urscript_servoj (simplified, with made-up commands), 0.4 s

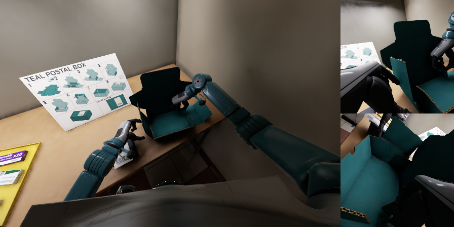R joints 48 17 -39 70 63 -78 -52, 522 -99 887, -2 -6 -100, 17 98 -7, 0, tips 18 36 106, 20 49 107, 7 45 63. L joints -13 21 -21 129 -3 -39 52, 400 110 925, 39 -52 -76, -92 -17 -35, 46, tips 14 -2 125, 18 -83 128, 6 -44 74. Torso joints 369. Base. Head -6 54. Camera 121 -7 1415, 59 -6 -81, -10 -99 0
right: servoj([0.8436, 0.2892, -0.6812, 1.2204, 1.1050, -1.3577, -0.9162])
right: rq_move(255)
right: set_thumb([0.018, 0.036, 0.106])
right: set_index([0.020, 0.049, 0.107])
right: set_middle([0.007, 0.045, 0.063])
left: servoj([-0.2312, 0.3629, -0.3677, 2.2521, -0.0506, -0.6764, 0.9132])
left: rq_move(133)
left: set_thumb([0.014, -0.002, 0.125])
left: set_index([0.018, -0.083, 0.128])
left: set_middle([0.006, -0.044, 0.074])
set_torso([0.369])
set_base([0.000, 0.000, 0.0000])
set_head([-0.1008, 0.9406])

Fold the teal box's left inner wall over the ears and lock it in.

right: servoj([0.8097, 0.3093, -0.6802, 1.2778, 1.0859, -1.3235, -0.9144])
right: set_thumb([0.021, 0.056, 0.093])
right: set_index([0.024, 0.032, 0.092])
left: servoj([-0.3726, 0.0175, -0.4109, 2.2003, -0.6182, -0.5944, 1.0646])
left: rq_move(131)
